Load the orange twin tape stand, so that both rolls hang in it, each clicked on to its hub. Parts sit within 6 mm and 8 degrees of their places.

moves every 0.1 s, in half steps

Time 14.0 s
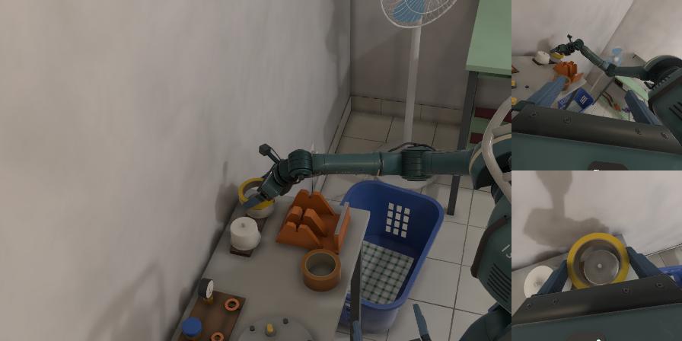C543 R467833578440574530545501589100e575800562 L537778434499507600595468504110e593811345

R505524498
R505530498
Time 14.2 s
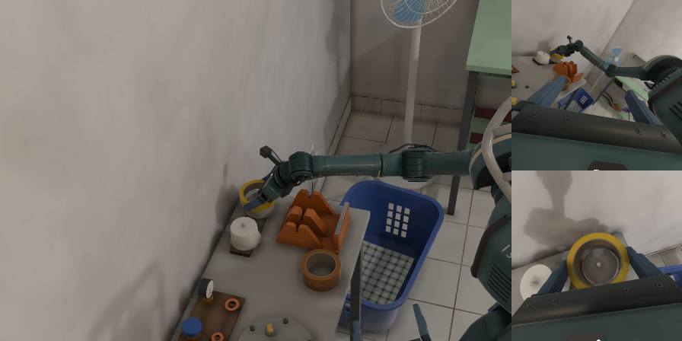C543 R467835578440574530545501589100e576801561 L537778434499507600595468504110e593811345

R501530498
R501532498
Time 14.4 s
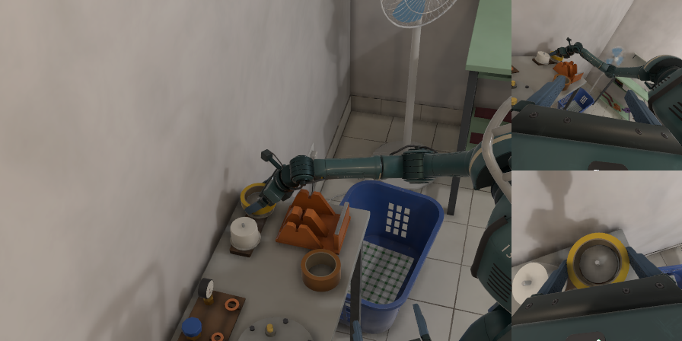C543 R468839578440574530545500589100e576802561 L537778434499507600595468504110e593811345

R501534498
R500530500
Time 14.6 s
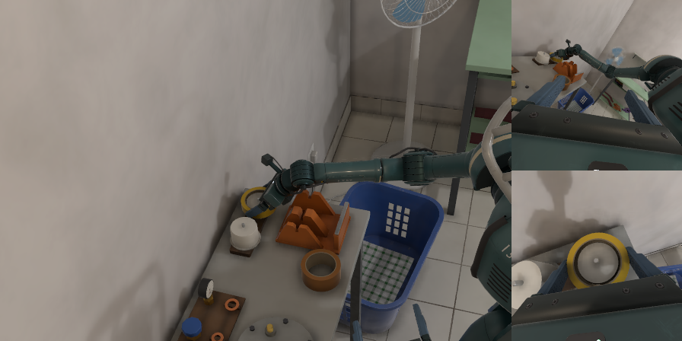C543 R468842578440574530545500589100e576803560 L537778434499507600595468504110e593811345

R500526500
R502530501
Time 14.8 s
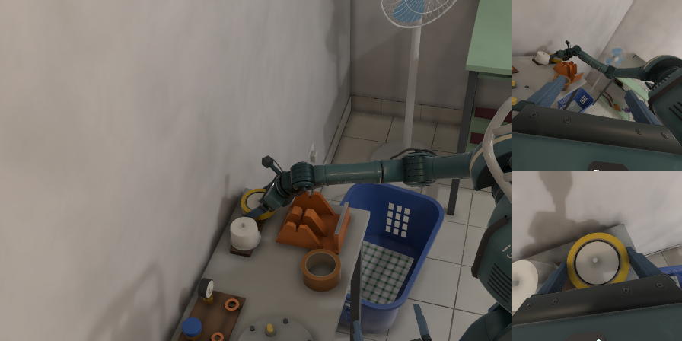C543 R467844578439574530545501589100e576803559 L537778434499507600595468504110e593811345

R502538501
R502540501
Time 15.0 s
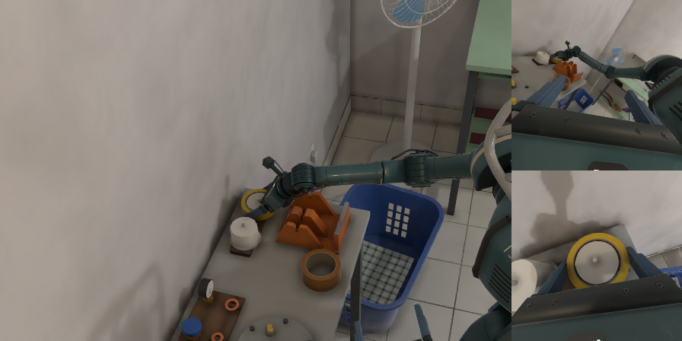C543 R468844578438573530545500589100e576804559 L538778434499507600595468504110e593811345

hold
hold
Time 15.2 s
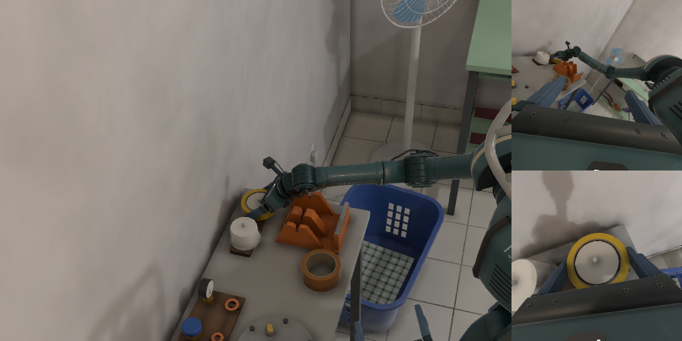C543 R468844578438572531545500589100e577804559 L538778434499507600595468504110e593811345

R502524501
R502506501
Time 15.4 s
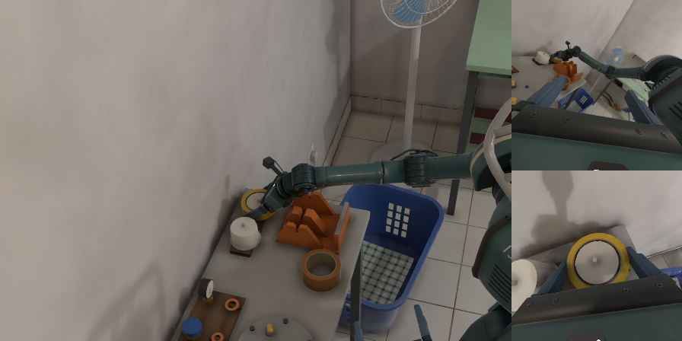C543 R467844578439573530545500589100e577804559 L537778434499507600595468504110e593811345

R503486499494502493500
R503468499492506494500
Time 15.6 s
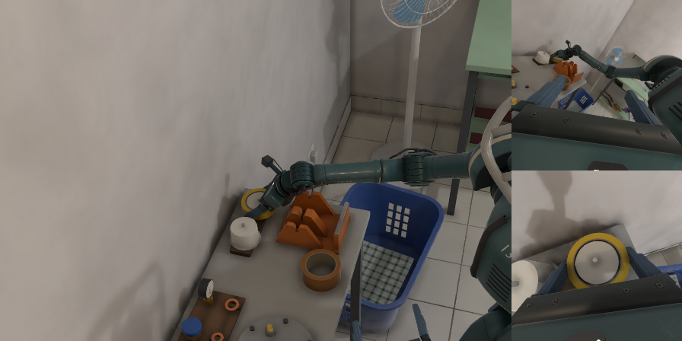C543 R468844578440575530545501589100e576803560 L537778435499507600594467504110e593811345

R503458497485510494500e486476511
R507466494478516490500e482470512
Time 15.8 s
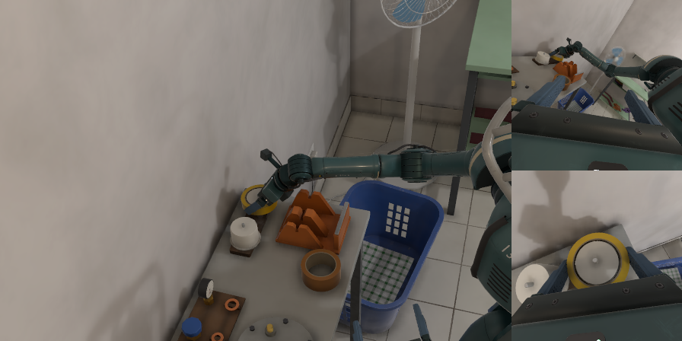C543 R468838578444578527550506586100e575801561 L537778434499507600595468504110e593811345

R510472493474520489500
R513474490473520488500
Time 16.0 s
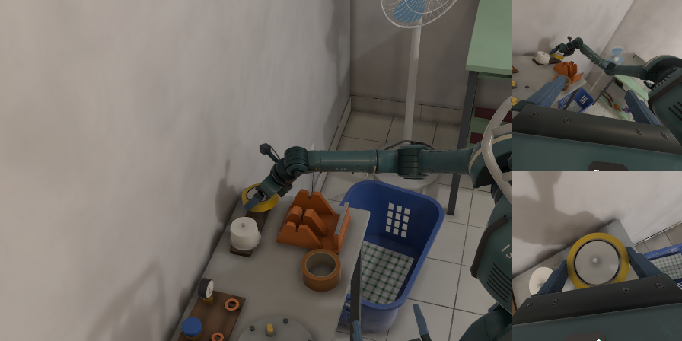C543 R469836577448582524555511583100e573798562 L537778434499507600595468504110e593811345

R516472488473520488500
R518472484473520488500
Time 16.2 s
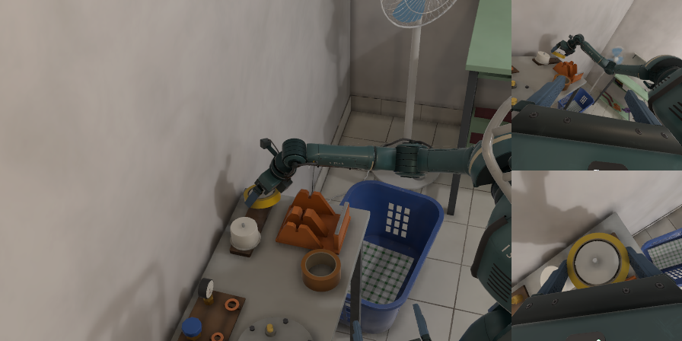C543 R471833575454587518562517577100e571796561 L537778434499507600595468504110e593811345

R519470482473520488500
R521472481473520488500
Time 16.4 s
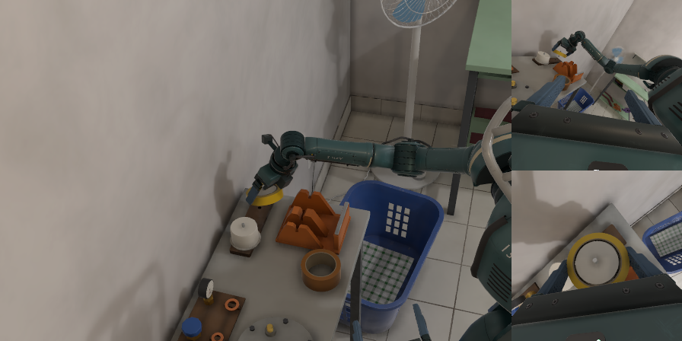C543 R473830573459590512569522569100e570795561 L537778434499507600595468504110e593811345

R521472481474522489500
R524474480474522489500
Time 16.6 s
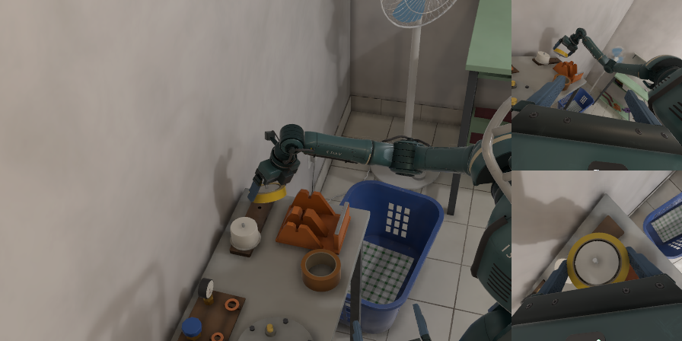C543 R476826570465593505577526559100e569794561 L537778434499507600595468504110e593811345

R526472476473520488500
R526474476473520488500
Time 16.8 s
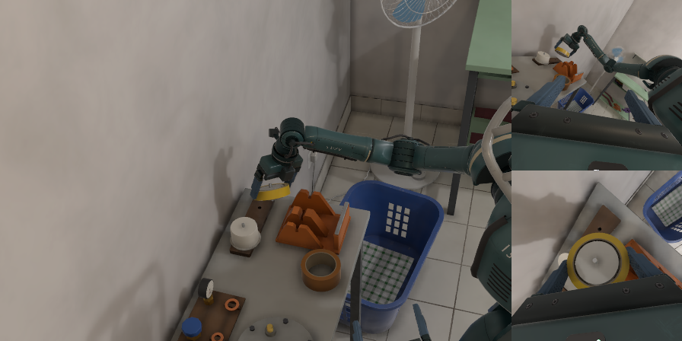C543 R479823567469595497582528550100e568793561 L537778434499507600595468504110e593811345

R526476476473520488500
R526476474472520490500
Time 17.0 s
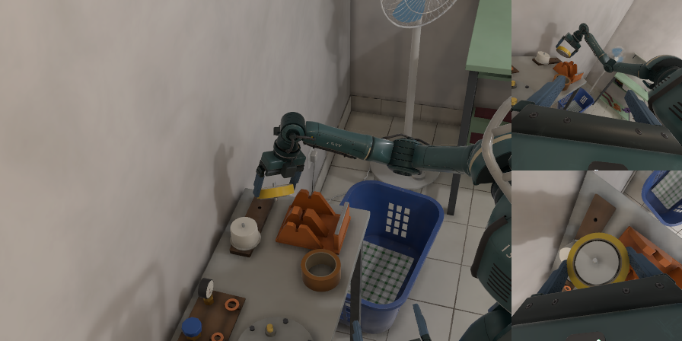C543 R482820565473596489587529540100e568793561 L537778434499507600595468504110e593811345

R526478474472520490500
R526480474473520488500
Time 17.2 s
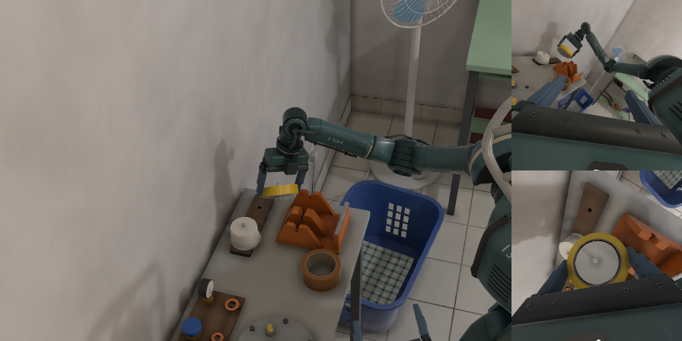C543 R484818562474595483590530532100e568793561 L537778434499507600595468504110e593811345

R526482474473520488500
R526484474473520488500e510500511
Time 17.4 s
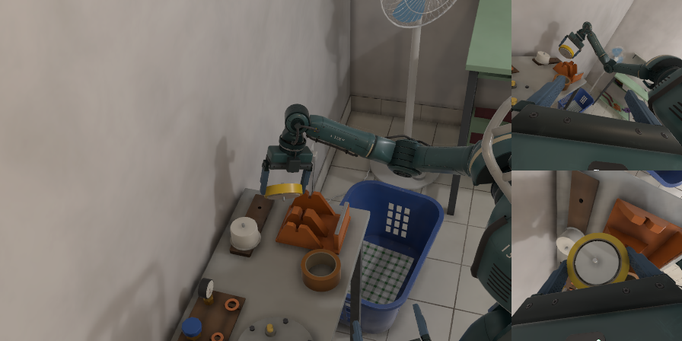C543 R487816560477594475593529522100e568794561 L537778434499507600595468504110e593811345

R524488476473520488500e514496517
R523488477473520488500e517496516
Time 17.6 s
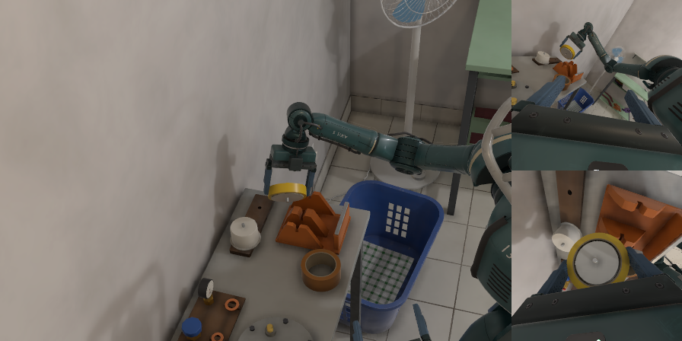C543 R490814556479591465596525509100e570794563 L537778434499507600595468504110e593811345

R521490477472520490500e518500514
R520494478472520490500e521500516
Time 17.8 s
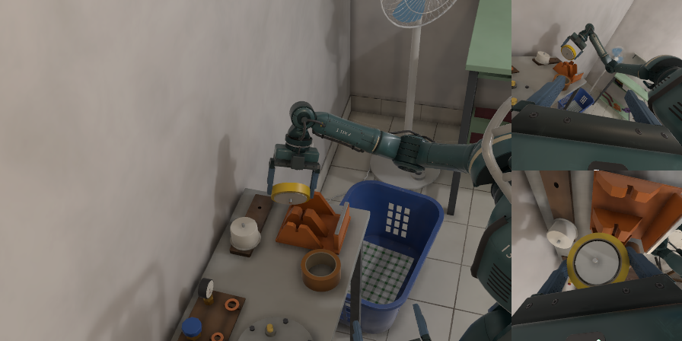C543 R493813554480588457598522499100e572794564 L537778434499507600595468504110e593811345

R518498479473520488500e521500516
R514500482473520488500e520502513
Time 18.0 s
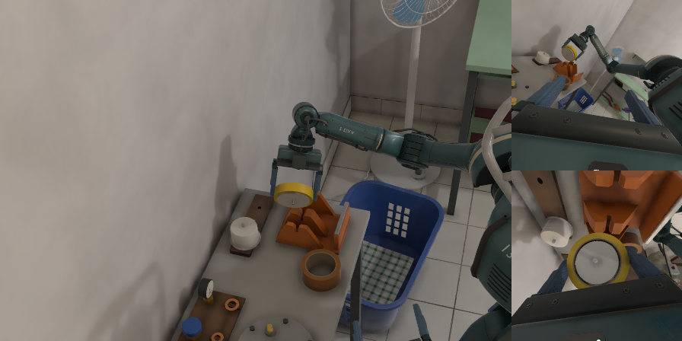C543 R495813551480584449598516489100e575794566 L537778434499507600595468504110e593811345

R512504483472520490500e517510505
R510508487472520490500
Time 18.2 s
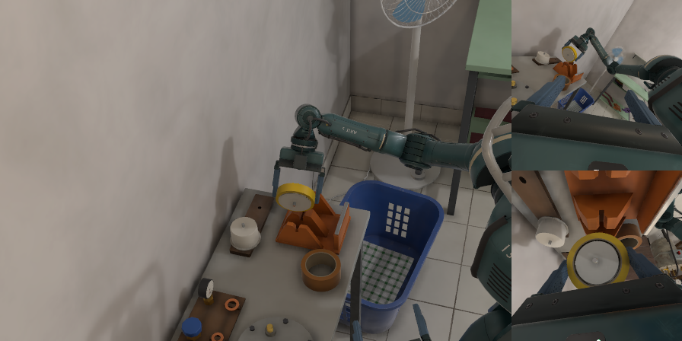C543 R496813550479579442597511480100e577795567 L537778434499507600595468504110e593811345

R507512488474518489500
R503512493478516490500
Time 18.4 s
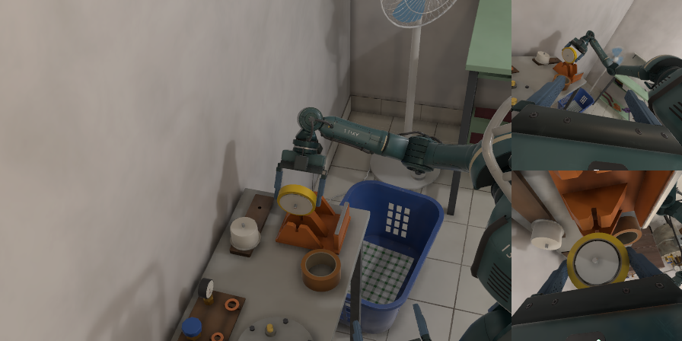C543 R496815549478574436596504473100e578797566 L537778434499507600595468504110e593811345

R502510496484514493500
R502508496488508497500
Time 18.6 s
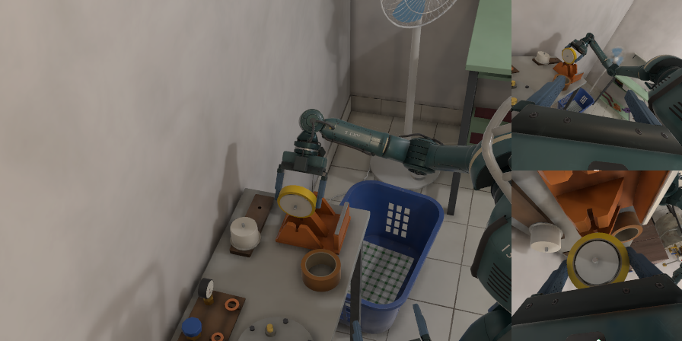C543 R497816548477571433595501468100e579798566 L537778434499507600595468504110e593811345

R501504498495504498500
R500500500
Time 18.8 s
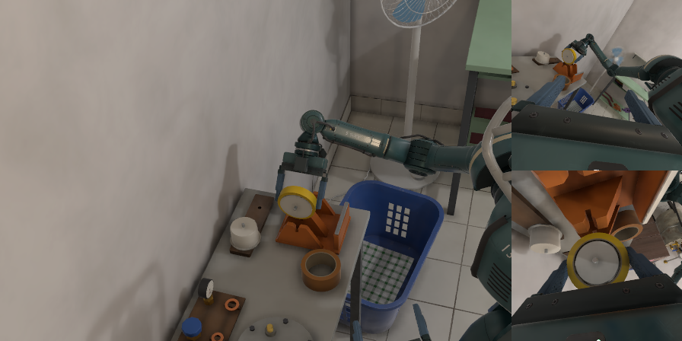C543 R497816548477570432594499467100e580799566 L537778434499507600595468504110e593811345

R500500500500500500500
hold
hold
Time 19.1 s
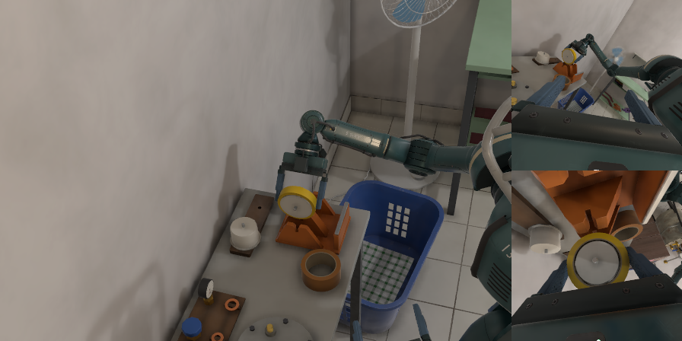C543 R497816548477570432594499467100e580799566 L537778434499507600595468504110e593811345

R502496495495500502500
R504498491492500503500
